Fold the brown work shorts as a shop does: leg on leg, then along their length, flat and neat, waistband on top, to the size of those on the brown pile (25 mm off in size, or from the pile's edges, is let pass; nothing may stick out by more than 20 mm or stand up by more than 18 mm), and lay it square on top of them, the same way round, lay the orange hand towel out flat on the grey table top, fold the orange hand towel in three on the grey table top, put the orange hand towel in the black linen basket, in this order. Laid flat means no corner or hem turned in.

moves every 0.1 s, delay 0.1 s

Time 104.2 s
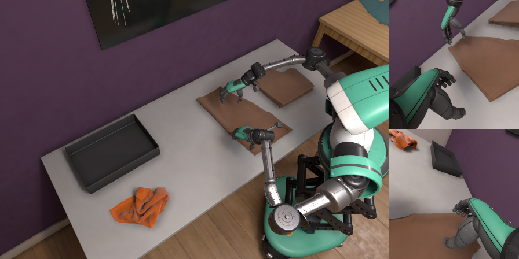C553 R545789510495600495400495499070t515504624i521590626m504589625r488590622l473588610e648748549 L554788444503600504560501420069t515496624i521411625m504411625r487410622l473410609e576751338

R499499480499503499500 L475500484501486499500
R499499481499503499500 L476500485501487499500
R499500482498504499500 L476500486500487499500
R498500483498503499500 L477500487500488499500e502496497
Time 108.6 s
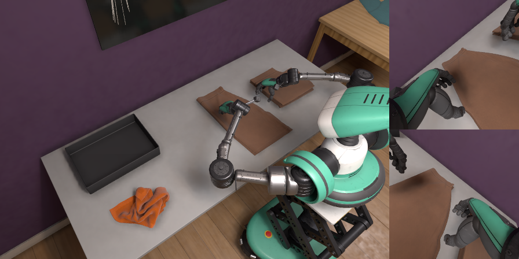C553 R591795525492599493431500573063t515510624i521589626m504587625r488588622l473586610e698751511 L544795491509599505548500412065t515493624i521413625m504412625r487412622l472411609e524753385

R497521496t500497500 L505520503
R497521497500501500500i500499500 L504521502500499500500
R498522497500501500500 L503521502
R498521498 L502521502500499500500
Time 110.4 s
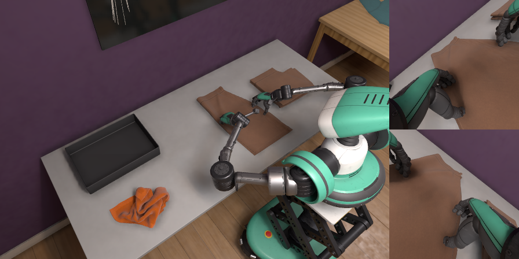C553 R589819523492599494433499574066t515507624i521587626m504587625r488588622l473586610e696761510 L546817492508599506550501413066t515494624i521413625m504413625r487412622l472410609e527762387

hold
hold
hold
Rt500505500i500496500m500495500r500495500l500500499 Lt501495500i500506500m500505500r500505500l500504500
Rl500500499
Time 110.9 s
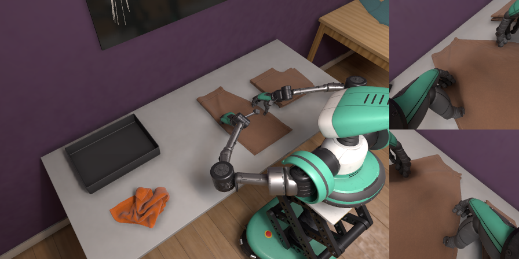C553 R589819523491599495433498574066t515506624i521587626m504587625r488588622l473586610e696761510 L546817492508599507550502413065t514493624i521413625m504413625r487412622l472411609e527762387

Rt500505500i500496500m500495500r500495500l499500499 Li500506500m500505500r500505500l500504500
Rt500505500i500496500m500495500r500495500l499502499 Lt500495500i500505500m500505500r500505500l500504500
Rt500505500i500496500m500495500r500495500l499503498 Lt500495500i500505500m500505500r500505500l500505500
Rt500505500i500495500m500495500r500495500 Li500505500m500505500r500505500l500505500
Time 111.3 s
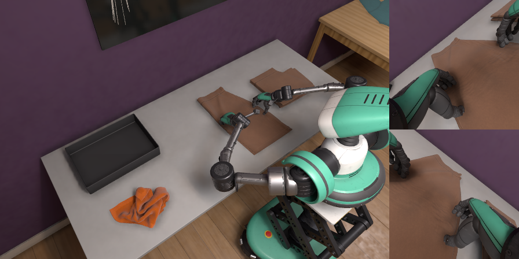C553 R589819523491599495433498574056t515510624i521582626m504581625r488581622l473582611e696761510 L546817492508599507550502413055t515490624i521421625m504418625r487418622l473417609e527762387

R500501500t500505500i500495500m500495500r500495500l499508498 Lt500495500i500505500m500505500r500505500l500504500
Ri500495500m500495500r500495500 Lt500495500i500505500m500505500r500505500l500505500
Rt500505500i500494500m500495500r500495500 Lt500495500i500505500m500505500r500505500l500505500
Rt500505500i500494500m500495500r500495500 Lt500495500i500505500m500505500r500505500l500505500
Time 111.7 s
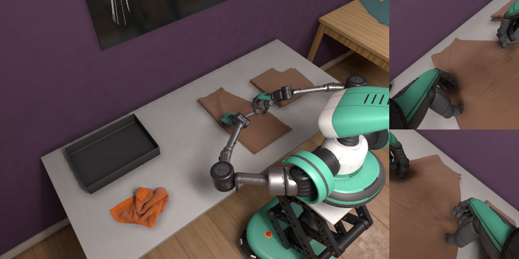C553 R590819523491599495433498574048t515514624i521576626m504576626r488575622l473589609e696761510 L546817492508599507550502413047t515487624i521427625m504423625r487423622l473423609e527762387

Rt500505500i500494500m500494500r500495500 Lt500495500i500505500m500505500r500505500l500505500
Rt500505500i500494500m500494500r500495500 Lt500495500i500505500m500505500r500505500l500505500
Rt500505500i500493500m500494500r500495500 Lt500494500i500505500m500505500r500505500l500505500
Rt500505500i500493500m500494500r500495500 L499503500t500494500i500505500m500505500r500505500l500505500
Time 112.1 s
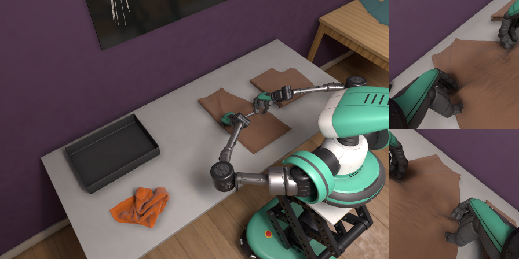C553 R590819523491599495433498574038t515517625i521569626m504570626r488568622l472590609e696761510 L546817492508599507550502413039t515484625i521432625m504428625r488429622l472430609e527762387

Rt500505500i500493500m500494500r499495500 Lt500494500i500505500m500505500r500505500l500505500
Rt500505500i500493500m500494500r499495500 Lt500494500i500506500m500505500r500505500l500505500
Rt499506499i500493499m500494499r500495500 Lt500493500i500506500m500505500r500505500l500505500
Rt499506499i500492499m500494499r500495500 Lt500493500i500506500m500505500r500506500l500505500
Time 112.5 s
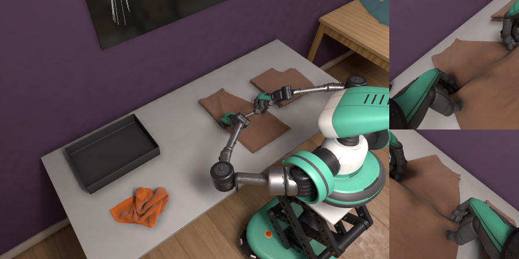C553 R590819523491599495433498574027t516521625i521561626m504564626r487562622l472590609e696761510 L546817492508599507550502413029t515480625i521438626m504433625r488435622l472436609e527762387

Rt500506500i500493500m500494500r500495500 L500503499t500492500i500507500m500505500r500506500l500506500
Rt500505500i500494500m500495500r500495500 Lt500492500i500507500m500505500r500506500l500506500
Rt500505500i500493499m500495500r500495500 Lt500491499i500508499m500505500r500506500l500506500
Rt500506499i500492498m500494499r500494500 Lt500491499i500509498m500506499r500506499l500506500
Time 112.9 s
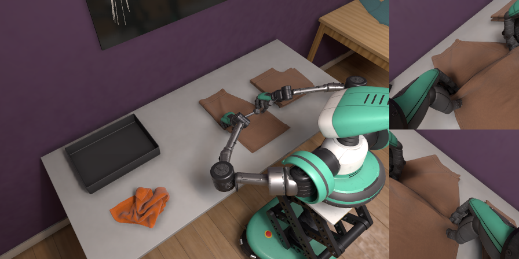C553 R589819523491599495433498574016t515525625i521554626m504557626r487555622l472590609e696761510 L546817492508599507550502413017t515474625i521445627m504439626r487442622l472444609e527762387

Rt500507499m500494499r500494500 Lt500490499i500508498m500506500r500507499l500506500
Rt500502499m500494499r500494500 Lt499496499m500506499r500506499l500505500
Ri499498500m500495500r500495500 Lm500506500r500506500
Rm500495500 Lm500507499r500506500
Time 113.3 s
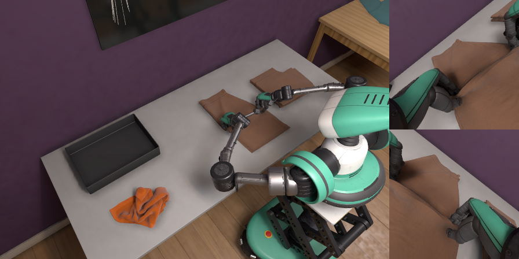C553 R589819523491599495433498574012t515525625i522551626m504552626r487549622l472590609e696761510 L546817492508599508550502413011t516473625i522449626m504443626r487447622l472450610e527762387

Rm500499500
Rt501519495i499490496m500496497 Lt499494499i499501500m500502499
Rt503535487i498482491m500492494l500499500 Lt501478494i498509496m500505497
Rt505545479i498477487m501488493l500498501 Lt503462485i497518492m500510495
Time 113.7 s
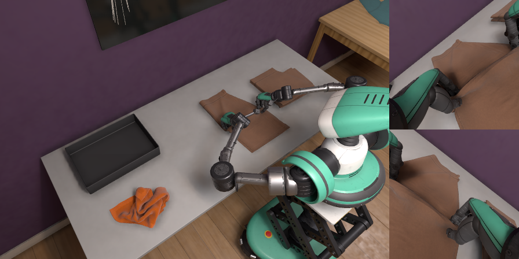C553 R589819523491599495433498574007t515526624i521548625m504550625r487547622l472590609e696761510 L546817493508599508550503413009t516473625i521450625m504446626r487451623l472451609e527762387

Ri497477487 Lt505454476i497525487m501513493
Rl501498501 Lm501513493
Rt506542479i497475486m503488494 Lt505456476i496525486m501513493
Rt506543479m503487494l501500500 Li496526486m500513493
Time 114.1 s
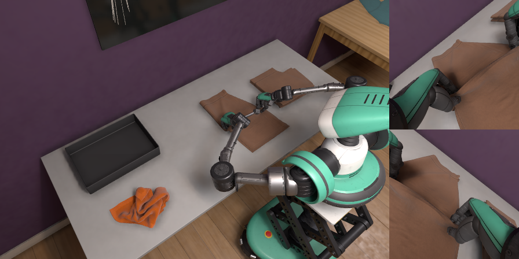C553 R589819523491599495433498574005t515530624i521549625m503549625r487546622l472587610e696761510 L546817493508599508550503413002t516467624i521451625m504448625r487451623l472451609e527762387

Rt506543478 Lt505456476m501514493
Rm500486492
Ri496474486m499485492
Lt505455476
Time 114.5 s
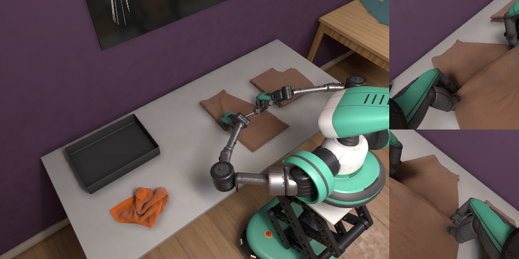C553 R590819523491599495433498574004t516530624i521550625m505550626r487547622l473588610e696761510 L546817493508599508550503413001t516466624i522450626m502450625r487451622l472451609e527762387

hold
Rt505544478
Lt505455475m504513494
Rm500485492
Rt505544477
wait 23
R500498500 L499500499
R500493500 L499496499
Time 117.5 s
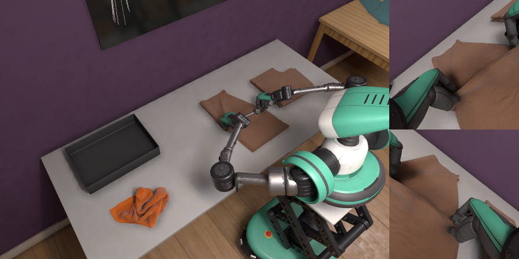C553 R589819523491599495433498574004t516530624i522550625m505550626r487547622l473588610e696761510 L546817492508599508550503413000t516466625i522450626m502451625r487452622l472451609e527762387

R500489501 L499491499
R500485500 L499486499
R501483500 L500483499
R501482500 L500482499
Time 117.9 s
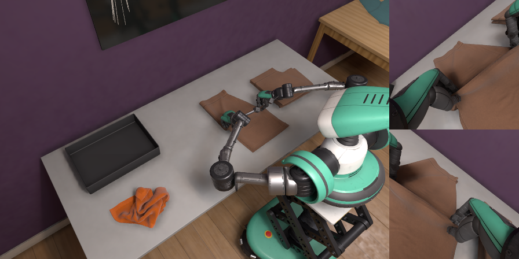C553 R589814523491599495433498574004t516530624i522550625m505550627r487547622l473588610e696759510 L546813492508599507550502413000t516466625i522450626m502451626r487452622l472451609e526761387

R501482500 L500482500
R500481500 L500482500
R500481500e500490502 L499481500
R501482500 L499482499
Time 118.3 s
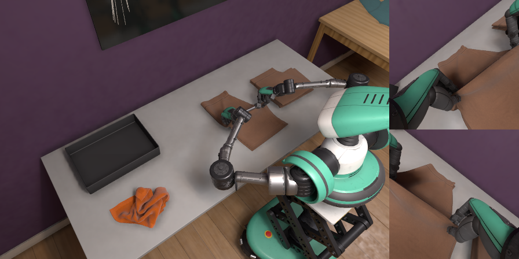C553 R589806523491599495433498575004t516530624i522550625m505550627r487547622l473588610e697757510 L546805492508599507550502413000t516466625i522450626m502451626r487452622l472451609e526759387

R501483500 L500483499e498489500
R501485500 L500484500e499490501
R501487500 L500487500
R501490500 L500490499
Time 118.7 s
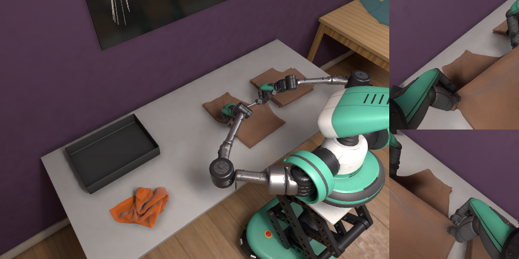C553 R590800523491599495433498575004t516530624i522550625m505550627r487547622l473588610e697754511 L546798492508599507550502413000t516466625i522450626m502451626r487452622l472451609e525755387

R500493500 L500494499
hold
hold
hold
hold
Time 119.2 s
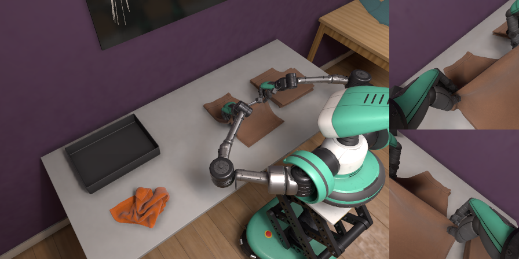C553 R590798523491599495433498575004t516530624i522550625m505550627r487547622l473588610e697753511 L546797492508599507550502413000t516466625i522450626m502451626r487452622l472451609e525754387

hold
R501495500 L500495500
R501490499 L500489500
R501485499 L500485500
R500484500501500500500 L500484499500500501500
R500483500 L500484499
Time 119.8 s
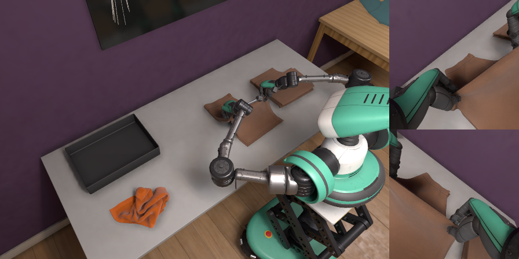C553 R590794523491599495434498575004t516530624i522550625m505550627r487547622l473588610e697751511 L546793492508599507550502413000t516466625i522450626m502451626r487452622l472451609e525753387

R500483499 L500483499
R501481499501500501500 L500481499501500500500
R501480500 L500479500
R501479500 L500478500501500501500
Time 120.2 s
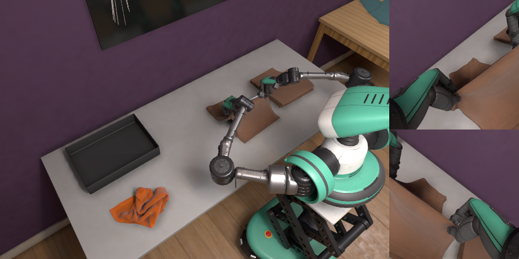C553 R590786523490599496434496575004t516530624i522550625m505550627r487547622l473588610e696749511 L546785492508599508550503413000t516466625i522450626m502451626r487452622l472451609e525750388

R500477500 L500478500
R501477500501499501500 L500477499
R501476499e500489500 L500477499
R501475499e499488501 L500475500501500501500
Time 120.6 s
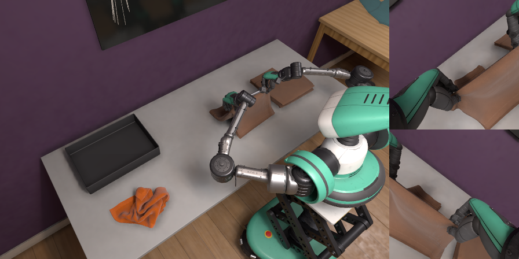C553 R589778523489599497433495575004t516530624i522550625m505550627r487547622l473588610e696747511 L546777492507599509550504413000t516466625i522450626m502451626r487452622l472451609e525748389

R500474499501500500500e497489501 L500474500e500487502
R500474500501500501500e497490500 L499473500501500501500
R500470501502500502500 L499469501502500501500
R500471501 L500472500502500502500
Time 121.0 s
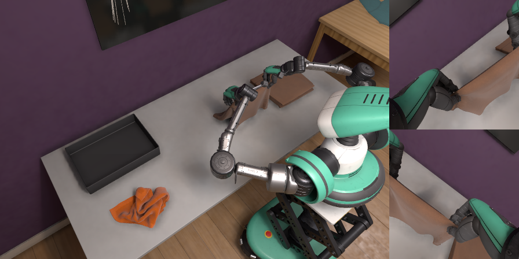C553 R589766523488599499433493574004t516530624i522550625m505550627r487547622l473588610e695741511 L546765492506599511550506414000t516466625i522450626m502451626r487452622l472451609e525742390

R499472501502500501500 L499472501
R498474502502500501500 L498474502502500501500
R498477503502500501500 L497477503502500501500
R497480505502500501500 L496480506502500502500
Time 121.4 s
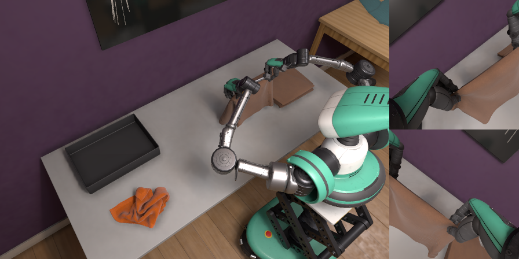C553 R589757524486599501434490574004t516531624i522550625m505550627r487547622l473588610e693738512 L545755493504599513550509414000t516466624i522450626m502451626r487452622l472451609e525739391

R494482508502500502500 L494482509502500502500
R491485514502500502500 L490485513502500502500
R487485518503500502500 L487486517503500502500t505455475
R485487521503500502500 L484487521503500502500
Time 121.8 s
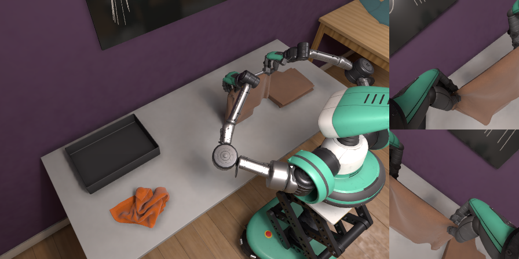C553 R585749529484599504434487574004t516531624i522550625m505550627r487547622l473588610e689735512 L542747498501599516549513414000t516466624i522450626m502451626r487452622l472451609e527737396

R484488522503500502500 L483489523503500502500
R484491522502500502500e488494499 L484491522503500502500m504513492
R485493521502500502500e487495499 L485494521503500502500e505495512
R486495520503500502500 L486496519502500502500
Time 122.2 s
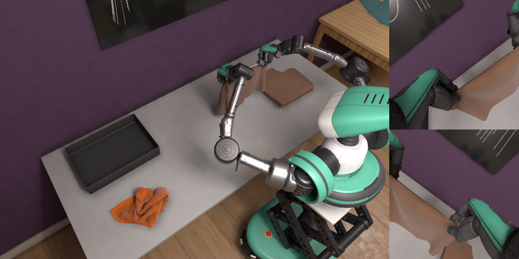C553 R579745538482598507434483573004t516531624i522550626m505550627r487547622l473588610e682733511 L535743507499598520549517415000t516465625i522449626m502451626r487452622l472451609e529735402

R487497518503500502500 L487497518502500502500
R487498517502500502500 L488498517502500502500
R488498517502500502500 L488498517502500501500
R488497516502500502500 L488498516502500501500
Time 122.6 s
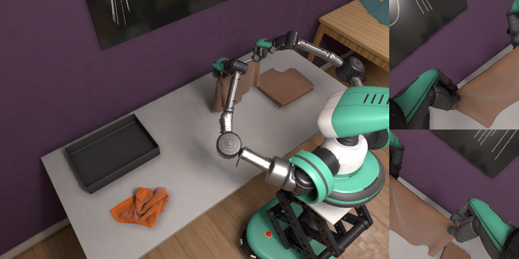C553 R574744545480598510435480573004t516531624i522550626m505550627r487547622l473588610e678733511 L530743514497598521548520415000t516465625i522449626m502451626r487452622l472451609e531734406

R489498515502500502500 L489498516502500501500
R490498515 L490499515502500502500
R490498514502500501500 L490499514502500502500
R490498513 L491499513502500501500
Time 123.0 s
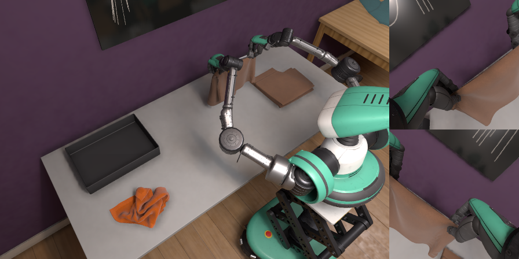C553 R568744553479597512435477572004t516531624i522550626m505550627r487547622l473588610e672733510 L525742522496597524548523415000t516465625i522449626m502451626r487452622l472451609e534734412

R491499512502500501500 L491498511502499501500
R492498511501500502500 L492498510
R494499509 L493498509501500501500
R497499505501500501500 L497499506
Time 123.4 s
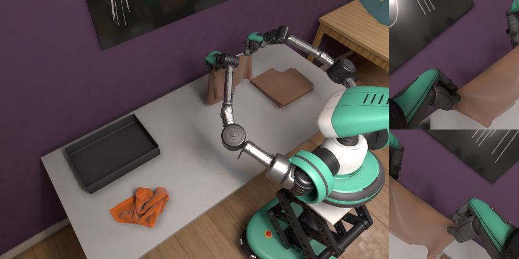C553 R564743558477596513435475572004t516531624i522550626m505550627r487547622l473588610e667733509 L521742527495597525548525416000t516465625i522449626m502451626r487452622l472451609e537734416

R499499502
hold
hold
L500499499
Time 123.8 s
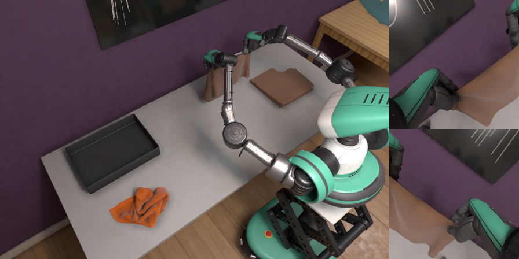C553 R564743559477596514435474572004t516531624i522550626m505551627r487547622l473588610e667733509 L520742528494596526548525416000t516465625i522449626m502451626r487453622l472451609e537734416

hold
hold
R501498499
hold
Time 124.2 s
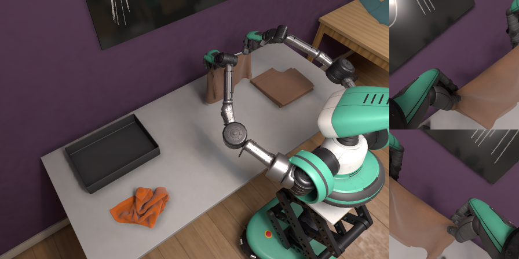C553 R564743559477596514435474572004t516531624i522550626m505551627r487547622l473588610e667733509 L520742528494596526548525416000t516465625i522449626m502451626r487453622l472451609e537734416

hold
hold
hold
hold
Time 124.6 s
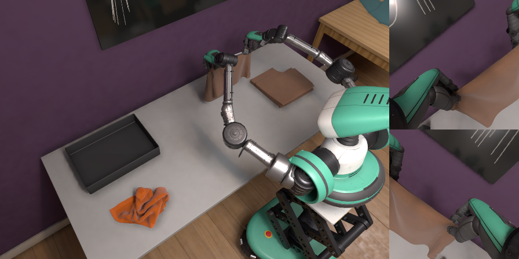C553 R564743559477596514435474572004t516531624i522550626m505551627r487547622l473588610e667733509 L520742528494596526548525416000t516465625i522449626m502451626r487452622l472451609e537734416

hold
hold
hold
hold
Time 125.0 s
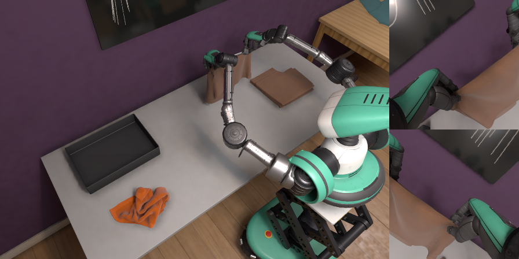C553 R564743559477596514435474572004t516531624i522550626m505551627r487547622l473588610e667733509 L520742528494596526548525416000t516465625i522449626m502451626r487452622l472451609e537734416

hold
hold
hold
hold
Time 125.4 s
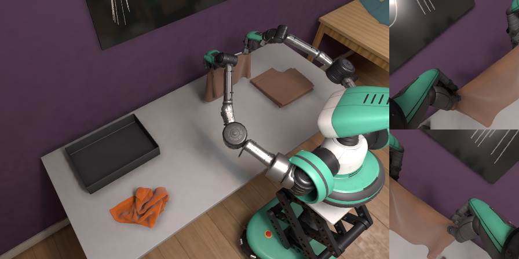C553 R564743559477596514435474572004t516531624i522550626m505551627r487547622l473588610e667733509 L520742528494596526548525416000t516465625i522449626m502451626r487453622l472451609e537734416

hold
hold
hold
hold
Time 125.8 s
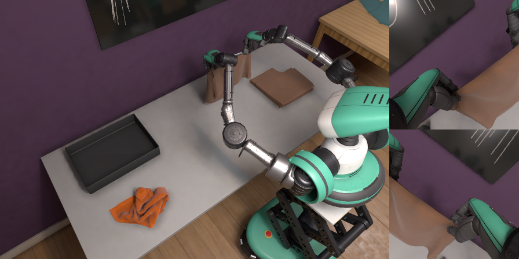C553 R564743559477596514435474572004t516531624i522550626m505551627r487547622l473588610e667733509 L520742528494596526548525416000t516465624i522449626m502451626r487452622l472451609e537734416

hold
hold
hold
hold
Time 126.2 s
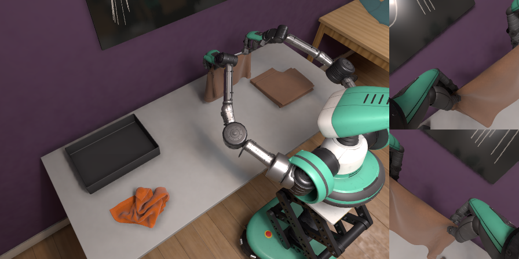C553 R564743559477596514435474572004t516531624i522550626m505551627r487547622l473588610e667733509 L520742528494596526548525416000t516465624i522449626m502451626r487452622l472451609e537734416

hold
hold
hold
hold
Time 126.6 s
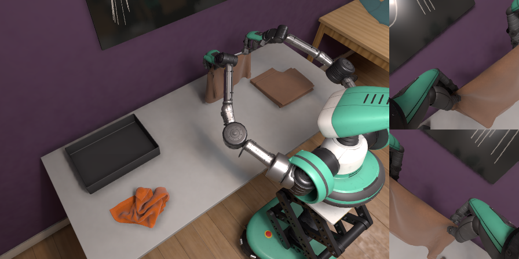C553 R564743559477596514435474572004t516531624i522550626m505551627r487547622l473588610e667733509 L520742528494596526548525416000t516465624i522449626m502451626r487453622l472451609e537734416

hold
hold
hold
hold
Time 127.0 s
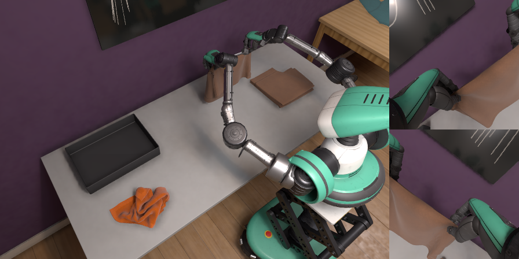C553 R564743559477596514435474572004t516531624i522550626m505551627r487547622l473588610e667733509 L520742528494596526548525416000t516465624i522449626m502451626r487453622l472451609e537734416

hold
hold
hold
hold
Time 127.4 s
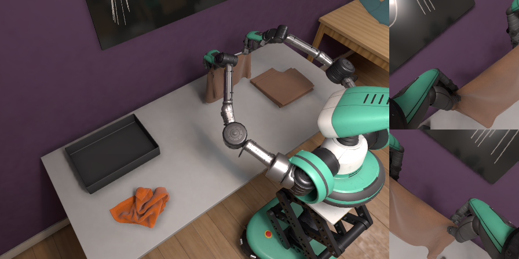C553 R564743559477596514435474572004t516531624i522550626m505551627r487547622l473588610e667733509 L520742528494596526548525416000t516465624i522449626m502451626r487453622l472451609e537734416

B500499500
B501493500
B502483500
B503471500
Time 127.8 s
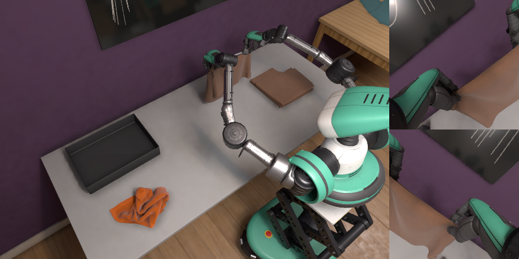C553 R564743559477596514435474572004t516531624i522550626m505551627r487547622l473588610e667733509 L520742528495596526548525416000t516465624i522449626m502451626r487452622l472451609e538734417

L505499503500500501500 B503461500
B504452501
B505444501
B506438501
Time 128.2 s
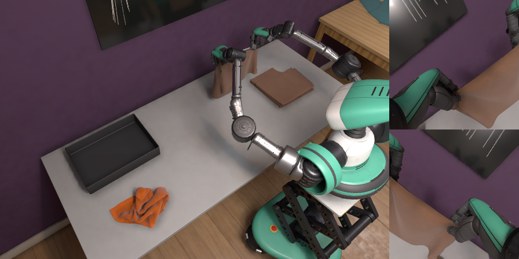C553 R575743569477596514435474572004t516531624i522550626m505551627r487547622l473588610e679733519 L532742538494596526548526416000t516465624i522449626m502451626r487453622l472451609e549734426

B506434501
B507432501
B507430501
B507431501
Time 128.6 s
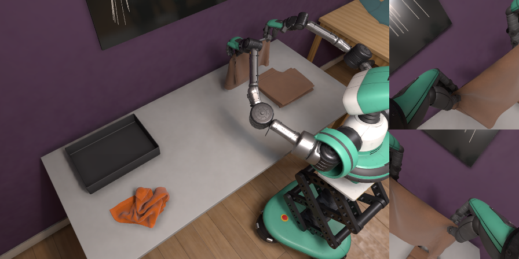C553 R595743587477596514435474571004t516531624i522550626m505551627r487547622l473588610e698733537 L552742556494596526548526416000t516465624i522449626m502451626r487453622l472451609e569734444

B506434501
B506439501
B505445501
B504452500
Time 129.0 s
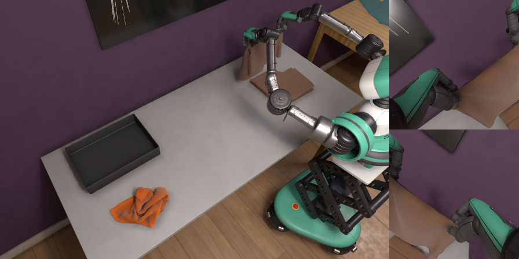C553 R616743606477596514435474571004t516531624i522550626m505551627r487547622l473588610e719733556 L572742574494596526548526416000t516465624i522449626m502451626r487453622l472451609e590734462

L498499498 B503461500
B503471500
B502482501
hold
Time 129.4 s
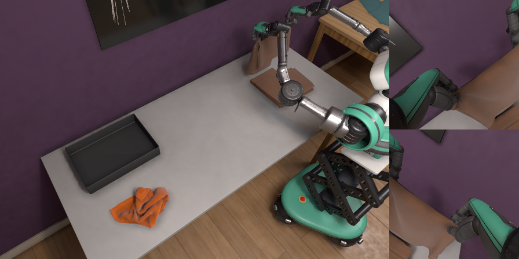C553 R630743618476596514435474571004t516531624i522550626m505551627r487547622l473588610e733733568 L586742586493596526548526416000t516465624i522449626m502451626r487453622l472451609e604734474

hold
hold
hold
hold
